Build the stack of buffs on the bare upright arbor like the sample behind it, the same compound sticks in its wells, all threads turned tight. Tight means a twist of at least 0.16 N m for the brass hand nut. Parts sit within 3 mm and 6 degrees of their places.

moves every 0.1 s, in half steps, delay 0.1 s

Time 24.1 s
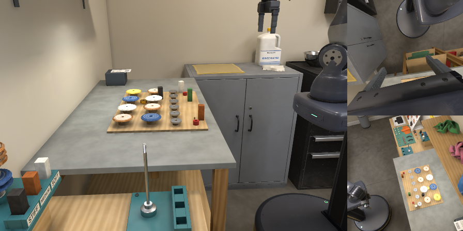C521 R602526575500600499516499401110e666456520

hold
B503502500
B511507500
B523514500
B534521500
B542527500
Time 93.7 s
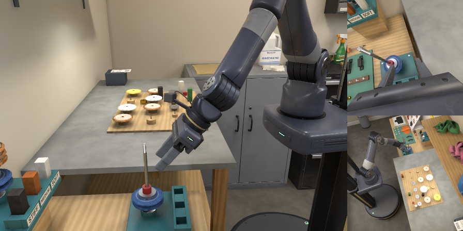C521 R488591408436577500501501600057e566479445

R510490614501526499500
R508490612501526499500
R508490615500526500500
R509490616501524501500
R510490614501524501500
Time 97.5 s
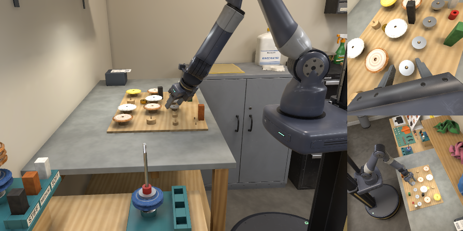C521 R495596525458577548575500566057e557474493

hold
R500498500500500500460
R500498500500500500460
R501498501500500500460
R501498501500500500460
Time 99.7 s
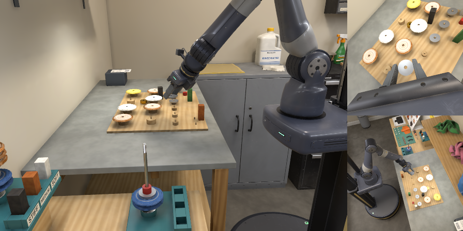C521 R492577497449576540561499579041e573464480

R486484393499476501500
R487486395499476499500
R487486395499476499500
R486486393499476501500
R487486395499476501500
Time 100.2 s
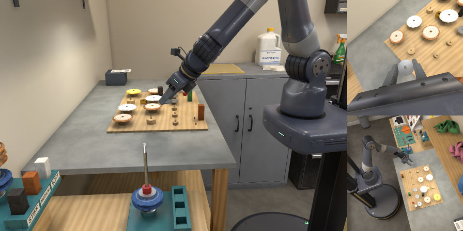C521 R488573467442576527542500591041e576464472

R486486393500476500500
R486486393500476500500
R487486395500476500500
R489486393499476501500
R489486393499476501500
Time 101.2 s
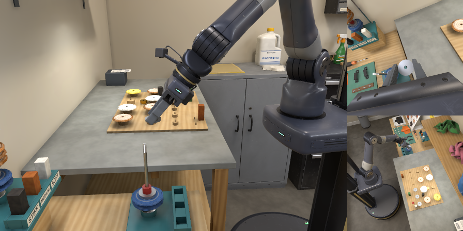C521 R482567411436577501501500600041e573470455

R491492413499484501500
R492498423499490501500
R494504435
R495510456500498500500
R498514477
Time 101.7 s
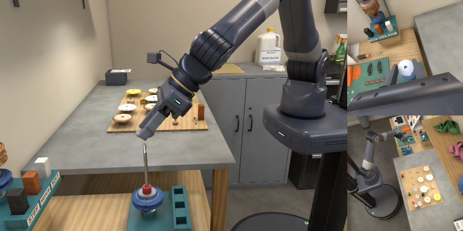C521 R480567389436577495491500600041e569478444

R500516492
R501516499
R501516501
R501516504
R503510503
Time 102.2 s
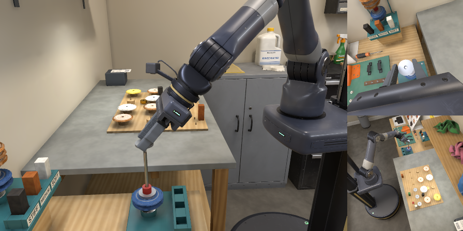C521 R480572388436577494491500600041e568480441

hold
hold
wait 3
R501496504
hold
hold
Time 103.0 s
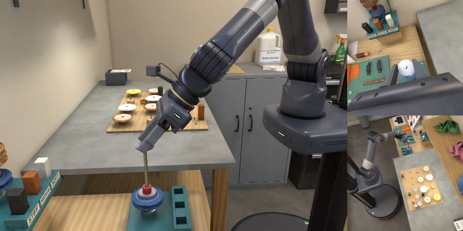C521 R480572388436577494491500600041e568480441

hold
R501516504
R501536504
R500556503
R501568501
R501574501
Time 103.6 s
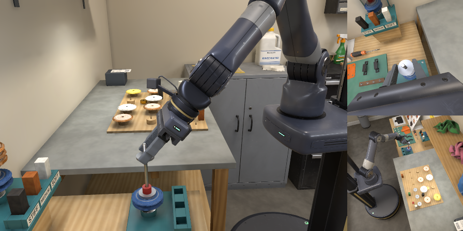C521 R480584388436577495491500600041e564485438

R501570501
R501556501
R501540501
R501526501
R501516501500500500514
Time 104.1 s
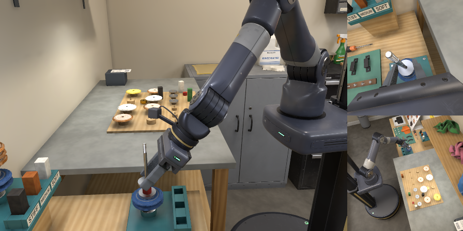C521 R479598388436576495491500600041e560493434

R501508501
hold
hold
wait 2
R517480504499500501538
R532462508
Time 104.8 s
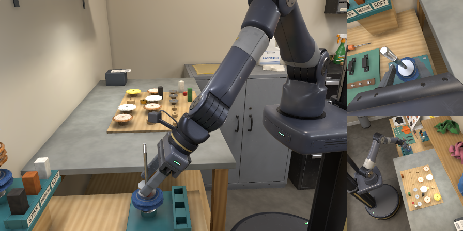C521 R480599388436577495491499600055e561492434

R542448521500502500500
R541446541
R528454569499510499500
R512468592500518500500
R499482605500520500500
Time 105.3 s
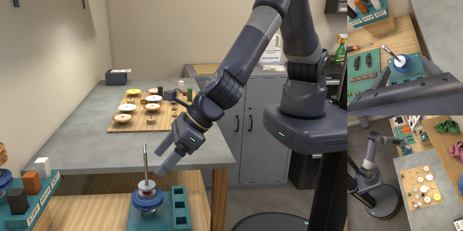C521 R488587399436576497496500600093e568479443

R490488610500522500500
R487492613500524500500
R487492613501524499500
R488494611501522499500
R487494613500522500500
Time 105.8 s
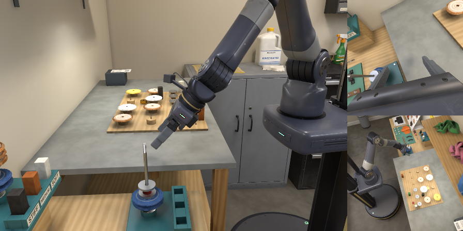C521 R485584428437577511517500599093e567473455

R488494611500522500500
R488494611500524500500
R488494611501524501500
R486494611501524501500
R487494610500522500500
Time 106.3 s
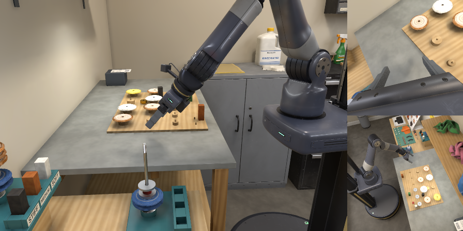C521 R481583458440576524537500593093e565471466

R490494610500522500500
R490494610500524500500
R489494609500524500500
R489494609501522499500
R489494609503522500500
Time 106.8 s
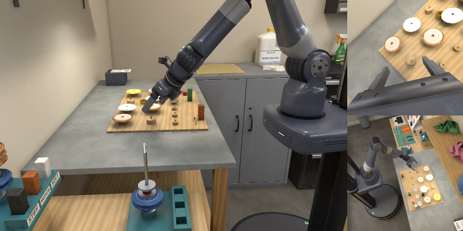C521 R477581487447577536556500583093e562471478

R489496603501520501500
R490500599500518500500
R491502590500514500500
R491508576
R492512553
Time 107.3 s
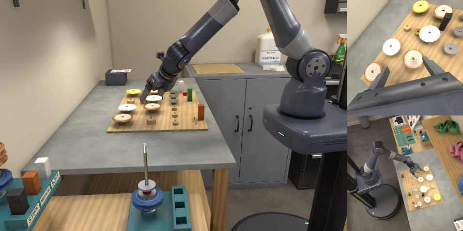C521 R474582514453577544568500573093e558473488

R497514532
R499510514
R501504504500502500500
R501498499
hold
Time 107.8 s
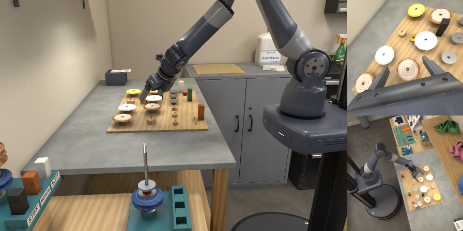C521 R473585520454577544569500572093e556475490

R503500500
R503514500
R503528500
R503534500
R503530500
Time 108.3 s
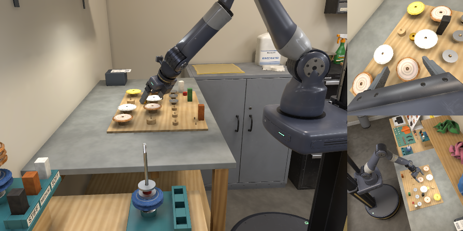C521 R473588520454577544569500572093e554476490

R501524501
R501518501
R501508501
R503502500
hold
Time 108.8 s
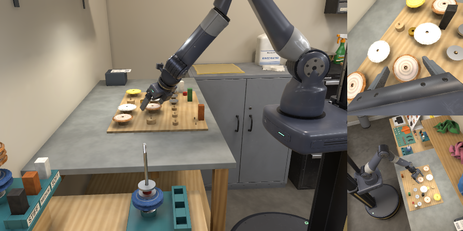C521 R473594520454577544569500572093e551480490

R501500499500500500460
R500498500500500500460
R501498501500500500460
R501498501500500500460
R503498500500500500460
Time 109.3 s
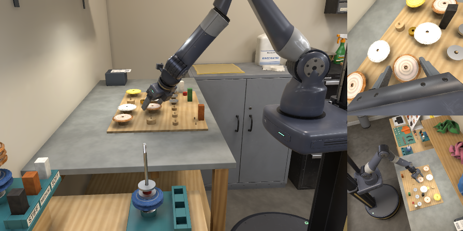C521 R473594520454577544569500572073e551480490

R503498500500500500490
R503498500500500500490
R501500501500500500490
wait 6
R501500499
hold
hold
hold
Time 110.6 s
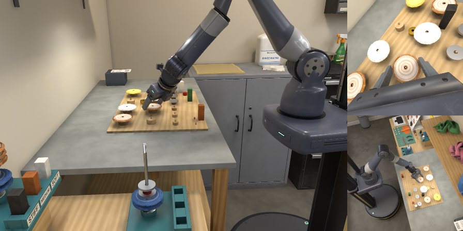C521 R473594520454577544569500572073e551480490

R503484500
R501466499
R502446487500498503500
R503438468501496501500
R505442438500490500500
R504450412500484500500
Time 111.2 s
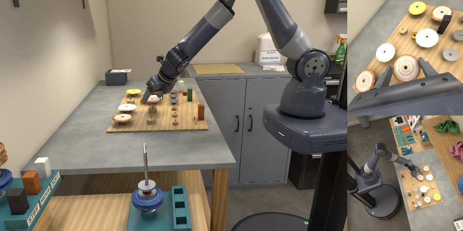C521 R474582514452576544567500574073e559473487

R503460397500480500500
R504470393500478500500
R506480391500476500500
R504484390499476499500
R503484391497476500500
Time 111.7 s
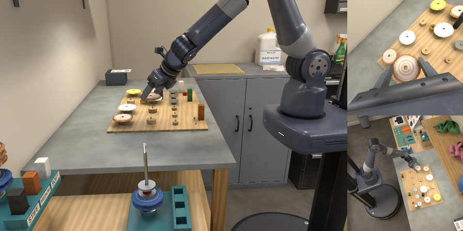C521 R475574486445576534551499586073e567468476

R504484390499476501500
R507486390500478500500
R504488390500478500500
R504488390500476500500
R504486390500476500500
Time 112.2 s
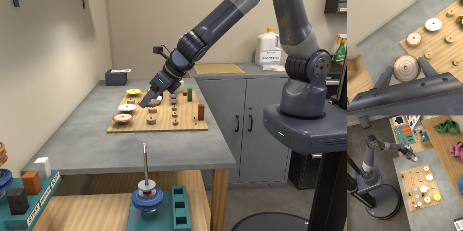C521 R476570455439576521532500595073e570468467

R506486391497478500500
R506484391497476500500
R506484391500476500500
R506486391500478500500
R504488390499478501500
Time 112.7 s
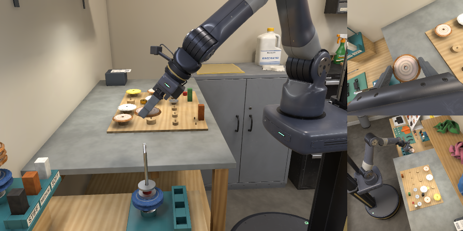C521 R478567425436577507511499599073e571470457

R506486394499478501500
R507488398500478500500
R507492407499482499500
R505498420499490499500
R504502431499494501500
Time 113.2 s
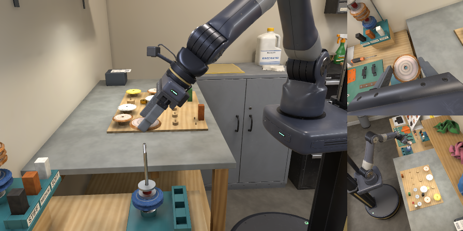C521 R479564400436577496494499600073e571474450

R503510451
R502514473
R502516490
R501518499
R501518501
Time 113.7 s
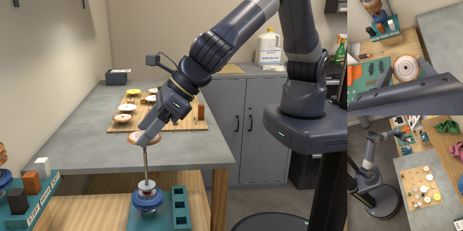C521 R480568388436576494491500600073e569478443

R500516503
R501510504
R503502503
hold
hold
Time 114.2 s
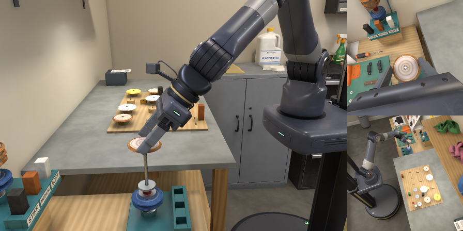C521 R480571388436576494491500600073e568480442

hold
hold
hold
R500498503
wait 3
R503514503
R503532503
R501554501
R501566501
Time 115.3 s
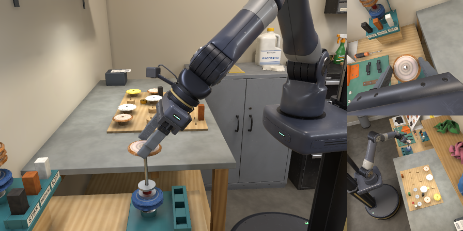C521 R480576388436576494491500600073e566483440

R501570501
R501564501
R500550503
R501536501
R501524501
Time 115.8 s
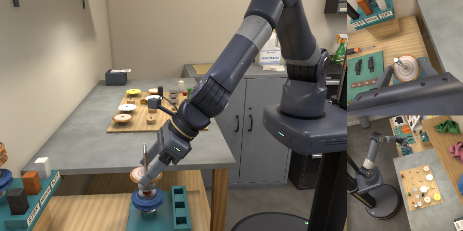C521 R480593388436576494491500600073e561490435

R501516501500500500515
R501508501
hold
hold
hold
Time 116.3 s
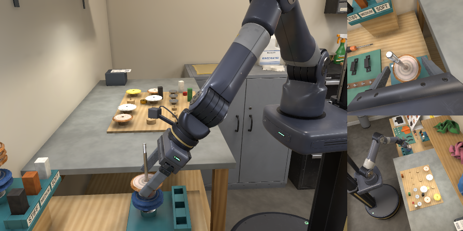C521 R480597388436576494491500600088e560492434

hold
R515480505500500500504
R531462507
R546444506500502500500
R552434512500504500500
R545432532500510500500
R532438555500518500500
